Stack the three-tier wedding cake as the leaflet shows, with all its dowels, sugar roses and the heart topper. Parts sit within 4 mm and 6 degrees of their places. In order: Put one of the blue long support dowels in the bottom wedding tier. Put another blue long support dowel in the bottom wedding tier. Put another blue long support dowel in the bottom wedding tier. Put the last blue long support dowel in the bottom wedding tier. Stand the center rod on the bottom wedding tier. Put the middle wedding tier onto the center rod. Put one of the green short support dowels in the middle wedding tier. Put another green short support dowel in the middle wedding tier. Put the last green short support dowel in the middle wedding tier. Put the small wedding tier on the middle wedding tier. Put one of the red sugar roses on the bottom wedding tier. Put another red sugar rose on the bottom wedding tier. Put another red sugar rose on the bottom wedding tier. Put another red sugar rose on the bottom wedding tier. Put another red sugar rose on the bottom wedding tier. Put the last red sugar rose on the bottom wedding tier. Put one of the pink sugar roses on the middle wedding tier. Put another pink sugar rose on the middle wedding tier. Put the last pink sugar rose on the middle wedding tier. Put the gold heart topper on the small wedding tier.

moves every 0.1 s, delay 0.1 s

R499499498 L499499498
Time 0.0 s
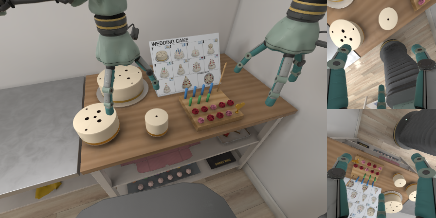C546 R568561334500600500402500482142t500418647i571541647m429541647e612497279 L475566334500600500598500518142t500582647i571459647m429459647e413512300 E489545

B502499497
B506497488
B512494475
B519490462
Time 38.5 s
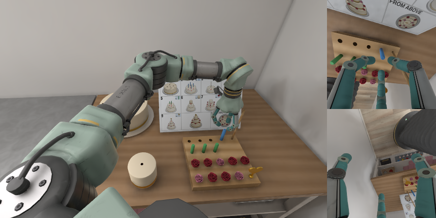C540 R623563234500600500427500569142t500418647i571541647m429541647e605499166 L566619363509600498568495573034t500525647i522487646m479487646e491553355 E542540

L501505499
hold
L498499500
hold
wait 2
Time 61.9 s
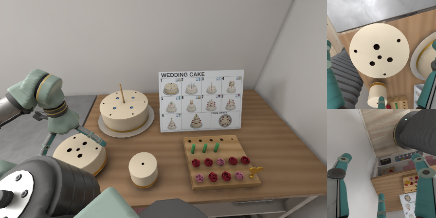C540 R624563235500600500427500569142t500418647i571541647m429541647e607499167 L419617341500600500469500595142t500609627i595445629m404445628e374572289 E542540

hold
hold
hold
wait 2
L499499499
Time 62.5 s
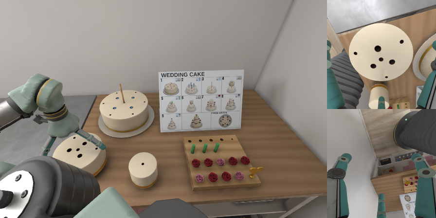C540 R624563235500600500427500569142t500418647i571541647m429541647e607499167 L419618340500600500469500595142t500609627i595445629m404445628e373573289 E542540

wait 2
L498504499i499501501m501501501
L498509498500501500500t500497502i495503504m505503504
L498514498t500497503i497502503m504502503
L499517498t500497502i497502503m503502503e502511497
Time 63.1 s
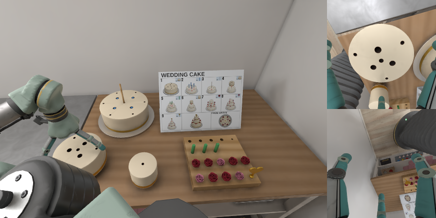C540 R624563235500600500427500569142t500418647i571541647m429541647e607499167 L419619340500600500469500595142t500608628i593446630m406446630e373573288 E542540

L500520499t500493505i491505507m508505507
L500520499t500498501i498501501m504502502
L500514499t500495503i494504504m508504505
Lt500502499i504498496m496498496
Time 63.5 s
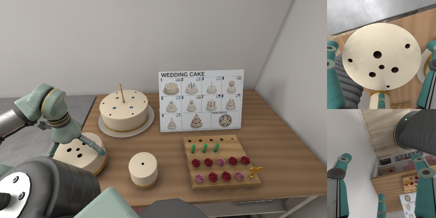C540 R624563235500600500427500569142t500418647i571541647m429541647e607499167 L419626340500600500470500595142t500602632i587450636m413450635e374577287 E542540

Lm495497496
hold
hold
Lt500495504i495503503m505503503
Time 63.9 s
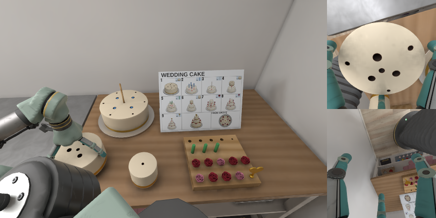C540 R624563235500600500427500569142t500418647i571541647m429541647e607499167 L419628340500600500470500595142t500604631i589448633m410448632e374578286 E542540

Lm505503503
Lt500495504i495503503m505503503
Lt500496504i496502504m505502504
Lt500496503
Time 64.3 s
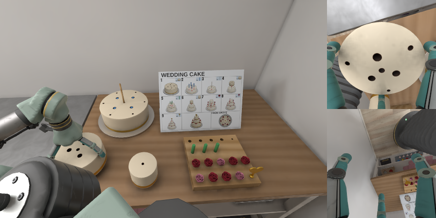C540 R624563235500600500427500569142t500418647i571541647m429541647e607499167 L419628340500600500470500595142t500599635i584451636m415451635e374578286 E542540

Lt500495504m503502503
Lt500495502i495503503m504503503
Lt500487506i481511509m517510509
Lt500477509i468519512m531518512
Lt500474509i464521511m536521511
Lm535520511
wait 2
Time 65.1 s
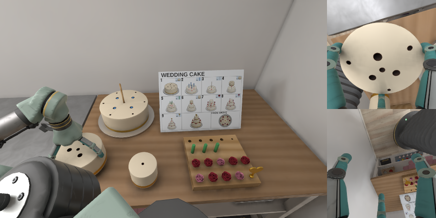C540 R624563235500600500427500569142t500418647i571541647m429541647e606499167 L419628340500600500470500595142t500590640i579454639m421455640e374578287 E542540

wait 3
Li467519510m532515509
hold
L499498499
L499492499
L499482500500499500500
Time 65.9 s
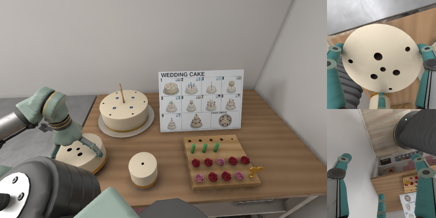C540 R624563235500600500427500569142t500418647i571541647m429541647e606499167 L419627340500600500470500595142t500587642i577456641m424457641e374578286 E542540

L500470501500498500500
L503456504500496500500i467516509m530512508e500482517
L507445507500495501500
L510433511500493501500e501464531
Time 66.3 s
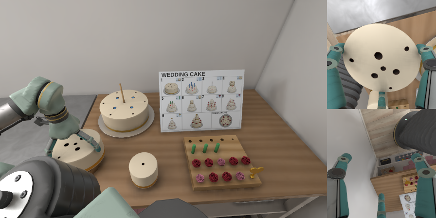C540 R624562235500600500427500569142t500418647i571541647m429541647e607499166 L419618341500600500467500594142t500586642i577458641m425458642e374574288 E542540

L511431516500493500500i466516508m530511507e503455533
L513433520500493500500e506453535
Re500498501 L515436524500493500500e511459536
L516438527501492500500e514459537
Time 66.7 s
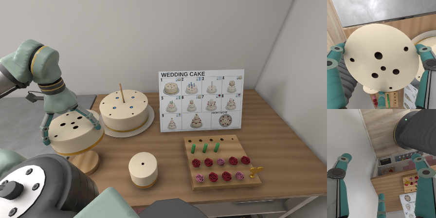C540 R624563235500600500427500569142t500418647i571541647m429541647e607499167 L424594348500600500458500591142t500584643i576458642m425458642e376557302 E542540

L517441530501492500500e517460537
L518444532501493500500t500486504i466515508m531511507e520461536
L518449534501493500500e524470539
L517455533501494500500e525477537
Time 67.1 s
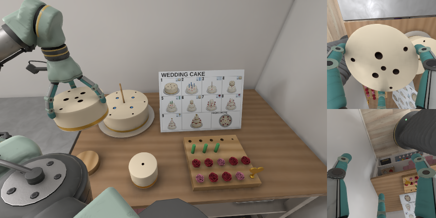C540 R624562235500600500427500569142t500418647i571541647m429541647e607499166 L429577358500600500450500587142t500584643i574458643m427458643e381546311 E542540

L515464529501494500500e523487533
L512472524501496500500e520489526
L511477521501496499500e517490520
L509479520501496499500e516486516
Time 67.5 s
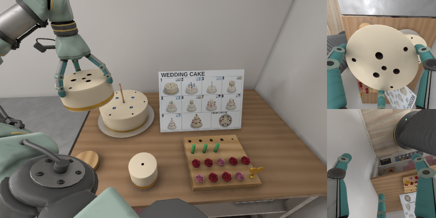C541 R624562235500600500427500569142t500418647i571541647m429541647e606499166 L435566369499600499444500583142t500584643i573458643m427458643e391539325 E542540

L510481522501496500500e517483515
L510482524501496500500e518478513
L511484525501497500500e519476512
L512484527501496500500e521472510
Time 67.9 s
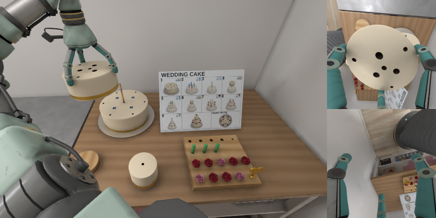C541 R624562235500600500427500569142t500418647i571541647m429541647e606499166 L438562378500600499440500580142t500584643i573459643m428458643e397532330 E542540

L514487534501495500500i468514506m529512506e528468513
L517489544501494500500e538466518
L519498551502493499500e545472525
L520506555502493499500e549483529
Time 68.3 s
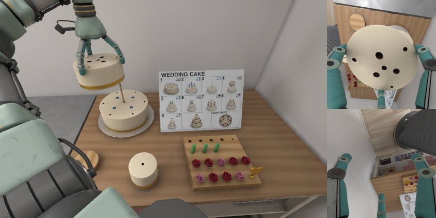C540 R624562235500600500427500569142t500418647i571541647m429541647e606499166 L444560393499600499435501576142t500583644i572459643m428458643e409521336 E542540

L517517552502492500500e547495529
L514524547502492500500e544505529
L509526533502494500500e531511522
L505523519502496499500e517513514
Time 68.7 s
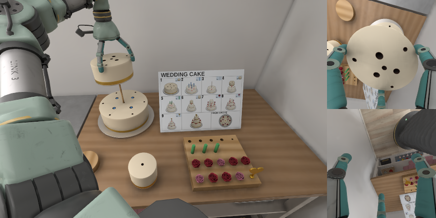C541 R623563234500600500427500569142t500418647i571541647m429541647e606499165 L449570410499600499428500570142t500583644i572459643m428458643e424522345 E542540

L501513506e506509507
L500503499501498500500e503504502
L500496497501499500500e503500501
Le505498502
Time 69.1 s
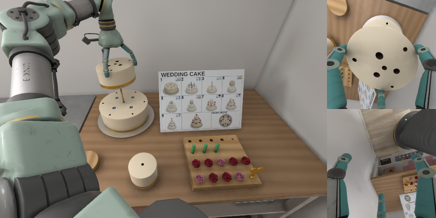C541 R623562234500600500427500569142t500418647i571541647m429541647e606499165 L450575412500600500427500568142t500583644i572459643m428458643e424525346 E542540

hold
hold
hold
hold
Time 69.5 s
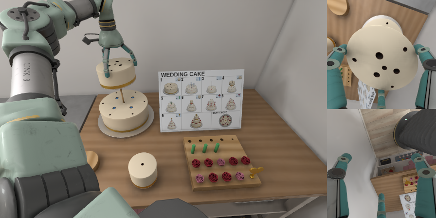C541 R624562234500600500427500569142t500418647i571541647m429541647e606499165 L450575412500600500427500568142t500583644i572459643m428458643e424525346 E542540

L500493496i468513506m529512506
L501492495
hold
hold
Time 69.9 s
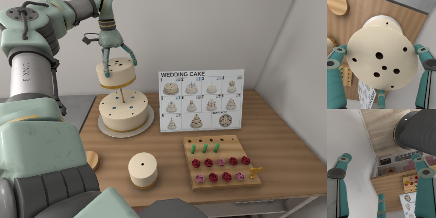C541 R624562234500600500427500569142t500418647i571541647m429541647e606499165 L450574412500600500427500568142t500583644i572458644m428458643e424525346 E542540

hold
L501497496502502500500
L501500495503503500500
L501502495
L500503496
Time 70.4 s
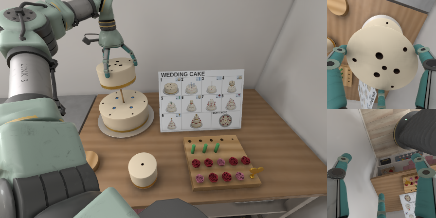C541 R624562234500600500427500569142t500418647i571541647m429541647e606499165 L450575412500600501428499569142t500583644i572458643m428458643e422525346 E542540

L501504497
L501505497
L501505498
L500505498
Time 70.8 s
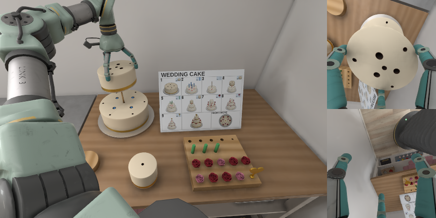C541 R624562234500600500427500569142t500418647i571541647m429541647e606499165 L450579411500600502428499570142t500583644i572458643m428458643e421528346 E542540

L500510497501500500500
L500515497
L500520496
L500523497
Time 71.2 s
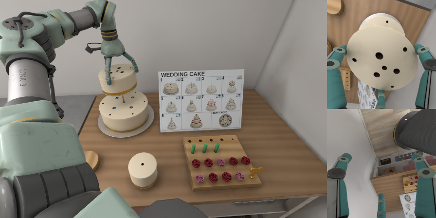C541 R624562234500600500427500569142t500418647i571541647m429541647e606499165 L450584411500600503428498570142t500583644i572458643m428458643e419530346 E542540

L500525497
L500525497
L500525496
L501523497
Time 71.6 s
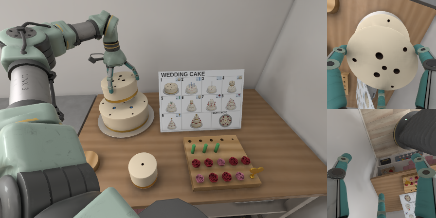C541 R624562234500600500427500569142t500418647i571541647m429541647e606499165 L450594411500600503428498570142t500583644i571458644m428458643e418535346 E542540

L500520497
L500515497
L500510497i469515506
L500506497
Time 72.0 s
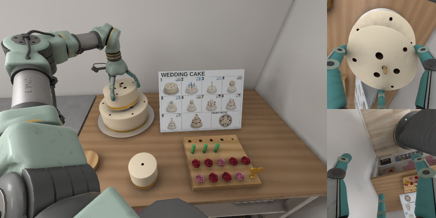C541 R624562234500600500427500569142t500418647i571541647m429541647e606499165 L450604411500600503428498570142t500583644i571458644m428458643e417539347 E542540

L500501498
hold
hold
hold
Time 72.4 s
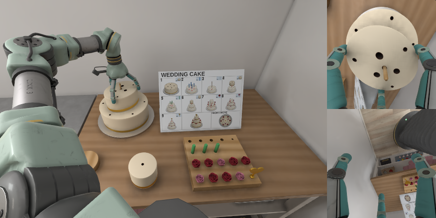C541 R624562234500600500427500569142t500418647i571541647m429541647e606499165 L450606411500600503428499570142t500583644i572458644m428458643e417539347 E542540

L500499497t500494502i484507505m515506504
Lt500501500i500500501m500500501
Lt500501500i501499500m499499500
L500498498t500502500i502499500m498498500
Lt500502500i502499500m498498500
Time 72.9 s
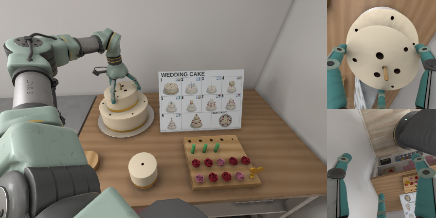C540 R624562235500600500427500569142t500418647i571541647m429541647e606499166 L450607411501600503428499570142t500586643i574457643m426457643e417540347 E542540

Lt500505498i505497498m495497498
Lt500512493i510494494m490495494
Lt500517487i514492489m486492489
Lt500513490i512493490m487493490
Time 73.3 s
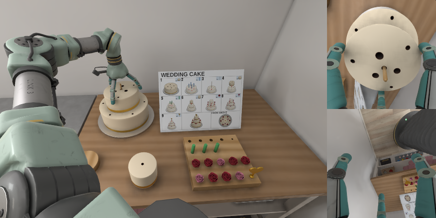C540 R624562235500600500427500569142t500418647i571541647m429541647e606499166 L450607411500600503428498570142t500596638i581453640m419453640e417540347 E542540

Lt500506495m492496494
Lt500501499i503498498
Li502499499
L500494498
L500486498
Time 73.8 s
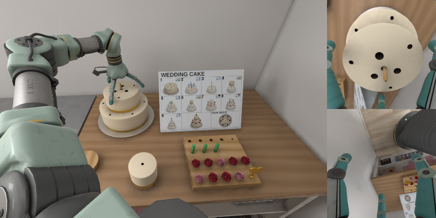C540 R624562235500600500427500569142t500418647i571541647m429541647e606499166 L450607411500600503428498570142t500605631i591447632m409448632e417540347 E542540

L500479498
L500476498e503494501
L500480498
hold
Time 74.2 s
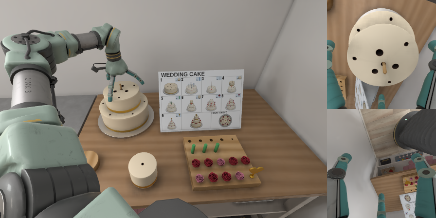C540 R624562235500600500427500569142t500418647i571541647m429541647e606499166 L450601411500600503428498570142t500605631i591447632m409448632e417538347 E542540

L500494499
L500497499
hold
hold
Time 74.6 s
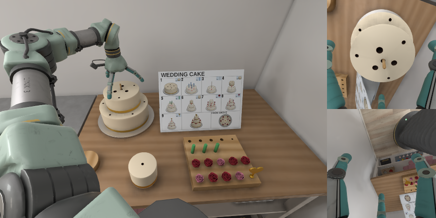C540 R624563235500600500427500569142t500418647i571541647m429541647e606499166 L450599411500600503428498570142t500605631i591447632m409448632e417537347 E542540

hold
hold
L500499499
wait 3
L500488498500502500500t500495504i496502502m504502503
L502478496500505500500t500487510i489506508m511506508
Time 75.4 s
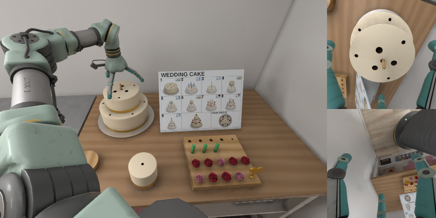C540 R624562235500600500427500569142t500418647i571541647m429541647e606499166 L450599412500600503428498570142t500605631i591447632m409448632e417537347 E542540

L509469492501509500500i490506508m511506508
L517468485501513500500t500489508i491506507m509505506
L529471476501517500500t500490507i489507508m511506508
L539477468500519500500t500490506i489506507m510506507
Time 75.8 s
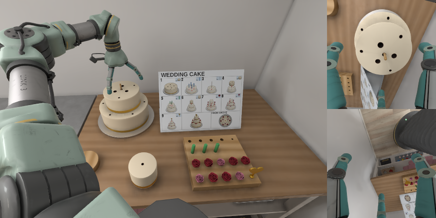C540 R624562235500600500427500569142t500418647i571541647m429541647e606499166 L453591410501600504435498576142t500592641i581453640m419453639e417534346 E542540

L546486462500521500500t500490504i490505505m509505506
L550493459501522499500t500492502i490505503m510506503e504496501
L551499458501523499500t500494500i490506501m510505501e506498503
L551502458501523499500t500496500i490506500m510506500e510497505
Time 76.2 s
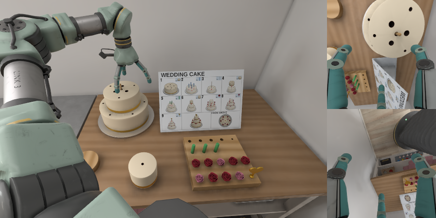C540 R624562235500600500427500569142t500418647i571541647m429541647e606499166 L467585398501600504456497590142t500579647i569460647m430460647e417530345 E542540

L550504458500522499500t500496500i491505500m509505500e515494507
L551506458500522498500t500491500i491505500m509506500
L551507459500522498500t500491500i490506500m510506500
L551508459500523498500t500491500i491506500m509505500
